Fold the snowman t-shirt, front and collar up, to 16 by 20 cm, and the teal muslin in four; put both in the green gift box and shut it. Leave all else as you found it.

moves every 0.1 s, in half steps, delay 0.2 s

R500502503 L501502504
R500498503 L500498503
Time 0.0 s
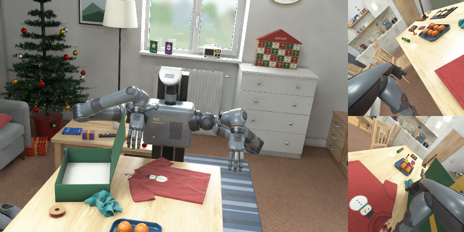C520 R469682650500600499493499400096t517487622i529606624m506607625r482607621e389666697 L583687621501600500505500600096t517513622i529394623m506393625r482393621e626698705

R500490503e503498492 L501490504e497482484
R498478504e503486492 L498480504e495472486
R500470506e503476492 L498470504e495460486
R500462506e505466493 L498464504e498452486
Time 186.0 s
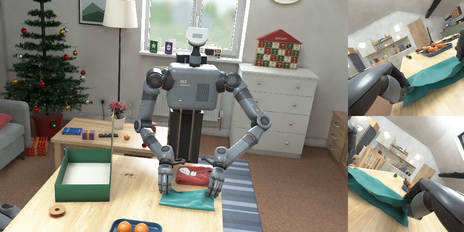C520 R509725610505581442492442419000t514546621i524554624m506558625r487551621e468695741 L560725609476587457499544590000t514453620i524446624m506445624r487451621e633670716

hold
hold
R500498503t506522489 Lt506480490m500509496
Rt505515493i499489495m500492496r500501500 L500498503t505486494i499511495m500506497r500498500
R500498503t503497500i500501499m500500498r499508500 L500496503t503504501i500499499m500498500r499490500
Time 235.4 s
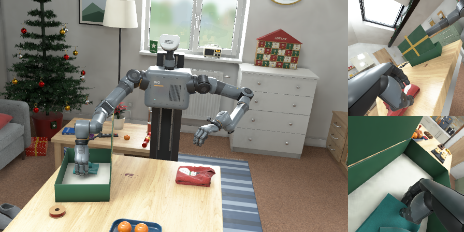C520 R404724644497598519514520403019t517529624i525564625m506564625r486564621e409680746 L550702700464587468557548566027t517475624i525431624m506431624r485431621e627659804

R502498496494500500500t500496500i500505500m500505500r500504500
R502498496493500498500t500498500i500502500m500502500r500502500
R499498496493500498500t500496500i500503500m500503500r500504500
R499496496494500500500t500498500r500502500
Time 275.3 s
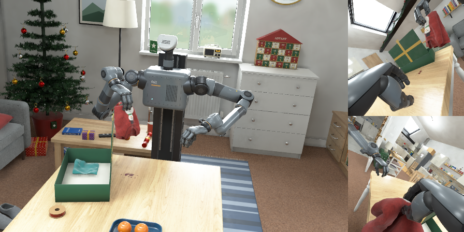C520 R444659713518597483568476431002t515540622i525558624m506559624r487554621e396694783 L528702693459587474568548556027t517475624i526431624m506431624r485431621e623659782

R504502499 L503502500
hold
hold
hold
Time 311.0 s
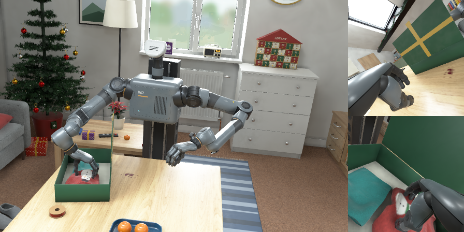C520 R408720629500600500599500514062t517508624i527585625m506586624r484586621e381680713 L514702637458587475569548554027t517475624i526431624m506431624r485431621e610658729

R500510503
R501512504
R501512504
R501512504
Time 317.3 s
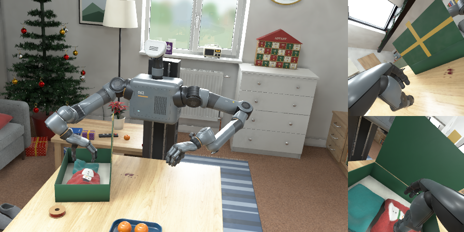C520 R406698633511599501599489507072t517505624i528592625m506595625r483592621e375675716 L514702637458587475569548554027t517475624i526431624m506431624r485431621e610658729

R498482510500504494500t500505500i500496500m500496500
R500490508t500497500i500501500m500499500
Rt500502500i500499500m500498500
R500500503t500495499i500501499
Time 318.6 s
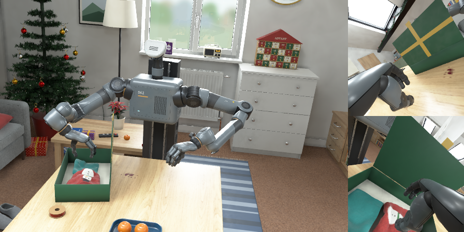C520 R406696634513599501599487505062t517509623i527586625m506587625r484587621e375675717 L514702637458587475569548554027t517475624i526431624m506431624r485431621e610658729

R508514503500498506500i500495500m500495500r500495500
R510514502500498506500t500504500i500495500m500495500r500495500
R510516502498498504500t500504500i500495500m500495500r500495500
R508516503498498504500t500504500i500495500m500495500r500495500
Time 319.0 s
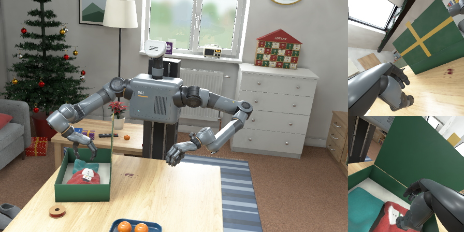C520 R408699634509600501599491507051t517513623i527580625m506581625r484581621e375676717 L514702637458587475569548554027t517475624i525431624m506431624r485431621e610658729

R508516503500498503500t500507500i500495500m500495500r500495500
R508516503500498503500t500503500i500495500m500495500r500495500
R507518505498496504500t500507500i500495500m500495500r500494500
R505518503498496504500t500503500i500495500m500495500r500494500
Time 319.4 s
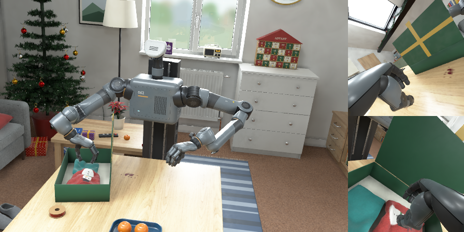C520 R410702634506600501599494509039t517519623i526574625m506575625r485575621e376677717 L514702637458587475569548554027t517475624i526431624m506431624r485431621e610658729

R505518503500498503500t500503500i500495500m500495500r500494500
R504518504500498503500t500503500i500495500m500495500r500495500
R504518504498498504500t500504500i500495500m500495500r500495500
R504514504498498504500t500504500m500496500
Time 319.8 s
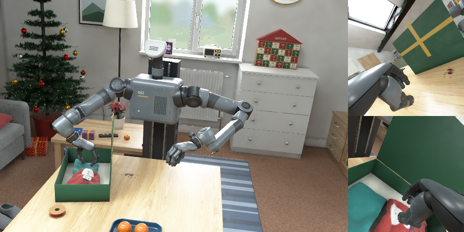C520 R411706634503600500599497511029t517523624i525568625m506569625r486568621e377678717 L514702637458587475569548554027t517475624i526431624m506431624r485431621e610658729

R504514504500496503500t500504500i500497500m500496500r500497500
R503514503t500504500
R503512503t500504500i500498500m500498500
R503512503499498501500t500504499i500497499m500498499
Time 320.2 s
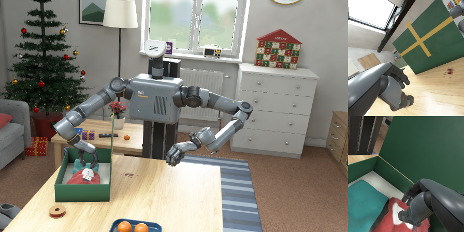C520 R411709634501600500599499514020t517528624i525564625m506564625r486563621e377678716 L514702637458587475569548554027t517475624i526431624m506431624r485431621e610658729

R501508504t500501500i500499500m500499500
Rt500503500i500498500m500499500
Rt500506498i500497499m500498499
Rt499500500i500501500m500501500
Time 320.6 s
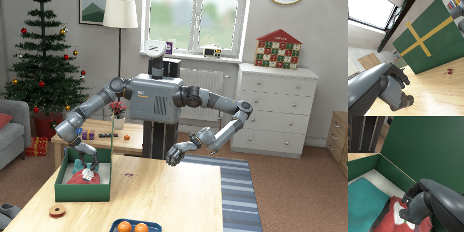C520 R412711634500600500599500515014t517531623i525561624m506562624r486563621e378679717 L514702637458587475569548554027t517475624i526431624m506431624r485431621e610658729

Rm500501500
Rt500497501
hold
hold
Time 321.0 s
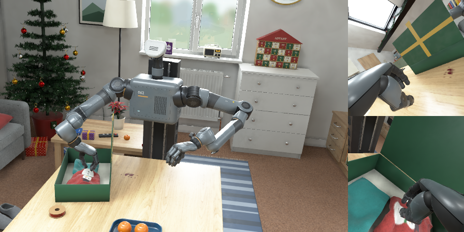C520 R411711634500600500599500515014t517532623i525562624m506562624r486563621e378679717 L514702637458587475569548554027t517475624i526431624m506431624r485431621e610658729

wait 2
R501506504
R501512504
R501514504
R500512506
R500512506
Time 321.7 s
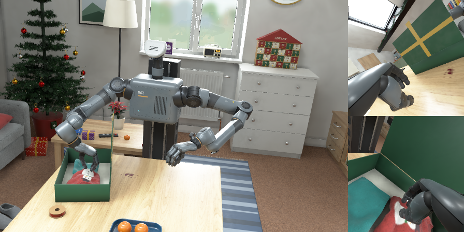C520 R412713634500600500599500515014t517532623i525562625m506562624r486563621e378679717 L514702637458587475569548554027t517475624i526431624m506431624r485431621e610658729

R500512506
R500512506
R500512506
R501512504
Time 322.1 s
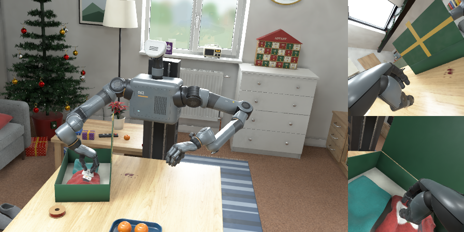C520 R411715634500600500599500515014t517532623i525562625m506562624r486563621e378680718 L514702637458587475569548554027t517475624i526431624m506431624r485431621e610658729

R501512504
R501512504
R500512506
R500512506
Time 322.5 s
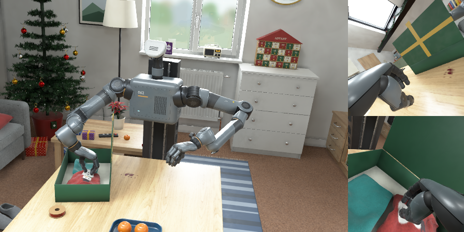C520 R411718634500600500599500515014t517532623i525562625m506562624r486563621e378681718 L514702637458587475569548554027t517475624i526431624m506431624r485431621e610658729

R500510506
R501512504
R501512504
R500512506
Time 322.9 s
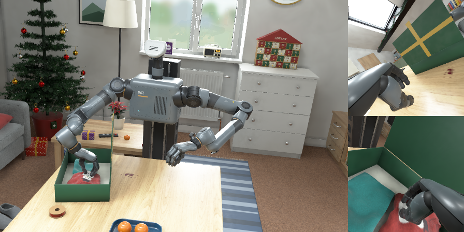C520 R411720635500600500599500515014t517532623i525562625m506562624r486563621e379682719 L514702637458587475569548554027t517475624i526431624m506431624r485431621e610658729

R500512506
R501512507
R501512504
R501512504t500499500
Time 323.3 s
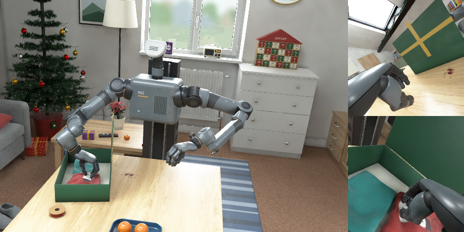C520 R411723635500600500599500515014t517532623i525562625m506562624r486563621e379683719 L514702637458587475569548554027t517475624i526431624m506431624r485431621e610658729

R500512506
R500514506
R500514506t500499501
R501500504
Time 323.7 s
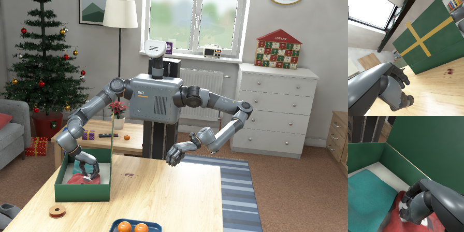C520 R411725635500600500599500514014t517532623i525562624m506562624r486562621e379683720 L514702637458587475569548554027t517475624i526431624m506431624r485431621e610658729

Rt500499501
Rm500501501
hold
hold
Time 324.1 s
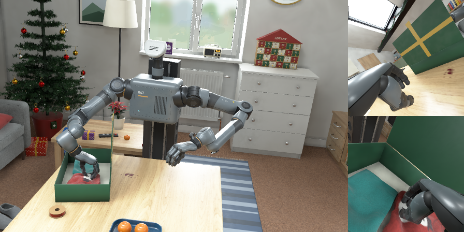C520 R411724635500600500599500515014t517531624i525562624m506562624r486562621e379683720 L514702637458587475569548554027t517475624i526431624m506431624r485431621e610658729

hold
hold
Rr500500499
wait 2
Ri500501501
R500502503r500500501
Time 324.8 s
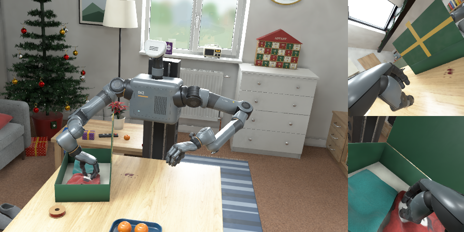C520 R411724635500600500599500515014t517531624i525562625m506562625r486562620e379683720 L514702637458587475569548554027t517475624i526431624m506431624r485431621e610658729

R500496503
R501490504t500500499
R501486504
R498484504t500499500
R498482504i500500499
